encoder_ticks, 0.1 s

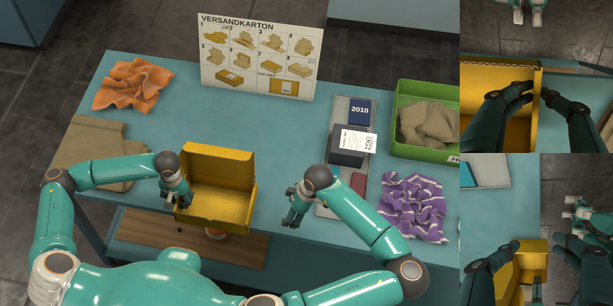R joints 67 81 -53 117 -82 76 51, 414 -243 965, 6 25 -97, -100 -1 -7, 52, tips 0 -35 146, 12 34 146, -12 34 146. L joints 70 44 -62 105 -108 93 162, 427 108 856, 0 0 -100, -1 100 0, 5, tips 0 12 145, 12 -11 146, -12 -11 146. Torso joints 477. Base. Camera -241 -281 2287, 52 16 -84, 22 -97 -5
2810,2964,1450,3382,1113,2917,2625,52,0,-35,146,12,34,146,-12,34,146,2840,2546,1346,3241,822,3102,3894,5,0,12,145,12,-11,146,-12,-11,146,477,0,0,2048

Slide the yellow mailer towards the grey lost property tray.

2809,2963,1450,3380,1114,2917,2623,52,0,-35,146,12,34,146,-12,34,146,2840,2545,1346,3238,822,3102,3893,0,0,-2,138,12,0,142,-12,-1,142,477,1,0,2048
